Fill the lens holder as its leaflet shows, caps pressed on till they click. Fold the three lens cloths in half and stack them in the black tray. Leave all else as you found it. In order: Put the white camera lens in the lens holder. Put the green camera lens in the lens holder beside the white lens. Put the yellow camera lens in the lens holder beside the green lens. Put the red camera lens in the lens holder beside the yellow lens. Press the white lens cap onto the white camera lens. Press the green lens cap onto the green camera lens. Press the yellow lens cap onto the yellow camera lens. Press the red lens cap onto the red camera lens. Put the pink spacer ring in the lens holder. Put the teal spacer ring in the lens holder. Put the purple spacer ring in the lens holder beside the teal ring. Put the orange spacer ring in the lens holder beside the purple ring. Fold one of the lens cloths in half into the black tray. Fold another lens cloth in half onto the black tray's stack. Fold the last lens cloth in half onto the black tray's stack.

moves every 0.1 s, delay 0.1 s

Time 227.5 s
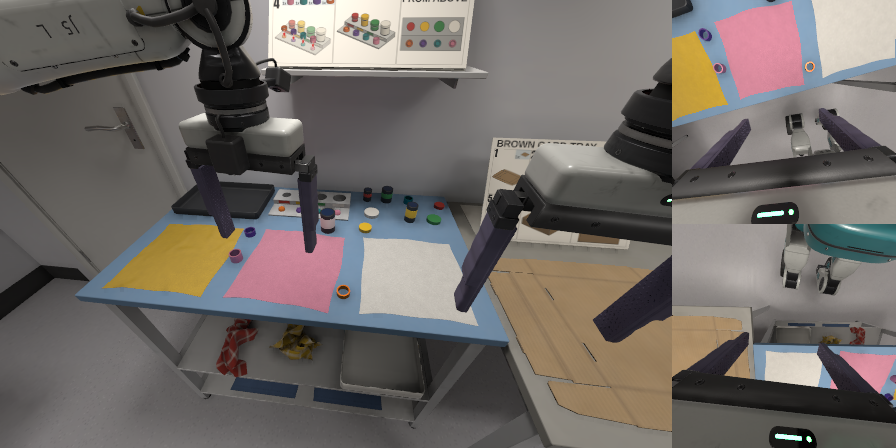C539 R554564283500600500403500524128e618510245 L476567318500600500597500476128e405512297 E514538

hold
E499490
E495465
E491431
E487400
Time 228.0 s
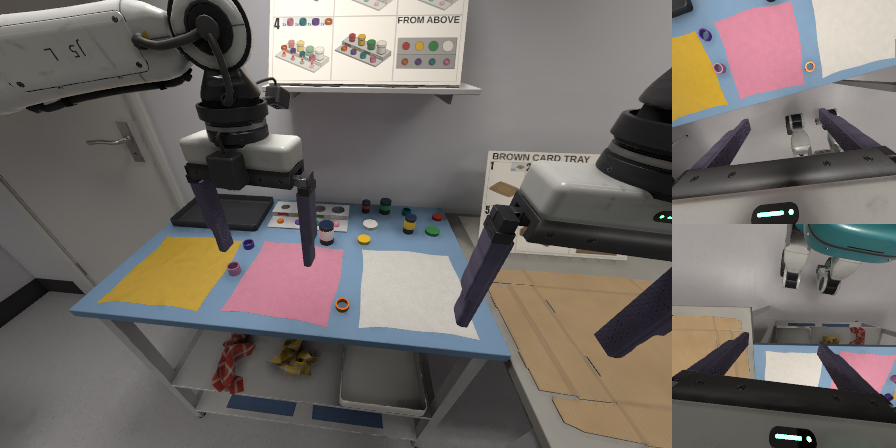C534 R554566284500600500403500523128e618512246 L475569317500600500597500477128e404514295 E513534

E484382
E484380
E486397
E491429
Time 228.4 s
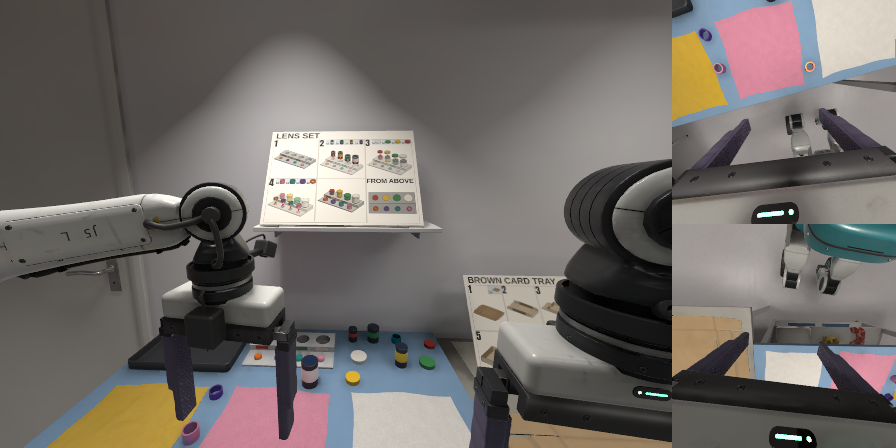C503 R549579289500600500401500516128e616525257 L468582317500600500599500484128e399527290 E509503

hold
hold
hold
hold
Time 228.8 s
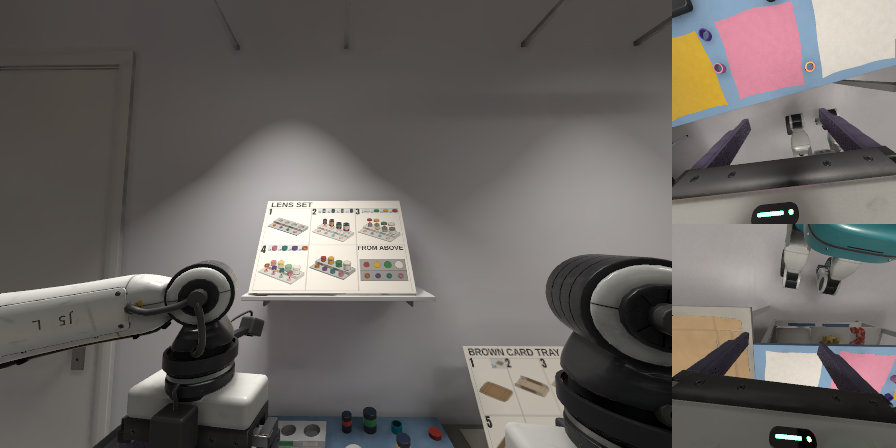C495 R548582292500600500401500514128e615528260 L467585318500600500599500486128e398530289 E508495

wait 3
E499508
E496530
E492562
E488595
E485622
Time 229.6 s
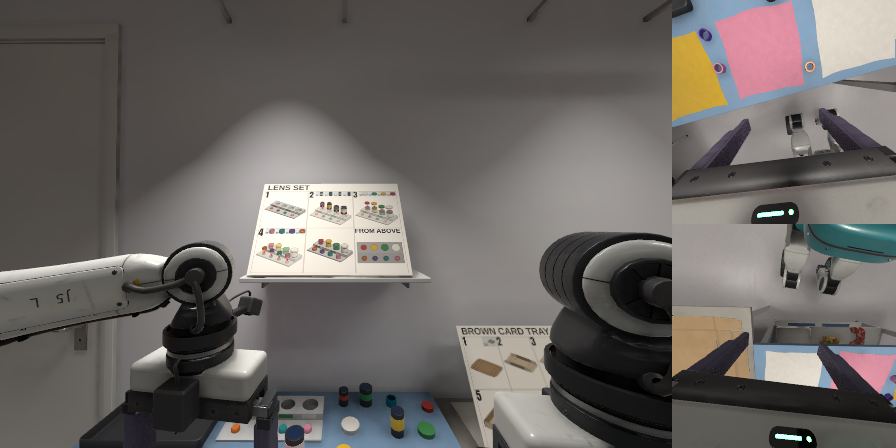C501 R547580291500600500401500513128e615525261 L466582316500600500599500487128e397527287 E507501

E484639
E483646
E483640
E485622
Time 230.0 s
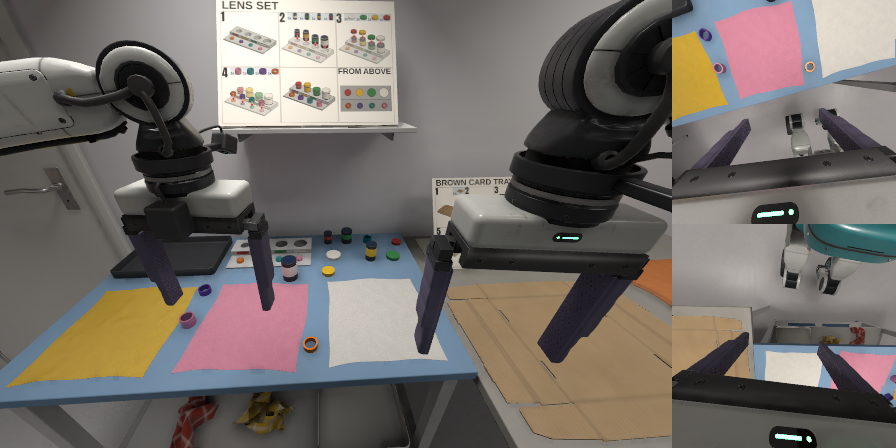C534 R543566292500600500400500506128e613512266 L460569311500600500600500494128e394514278 E503534

E489594
E493559
hold
hold
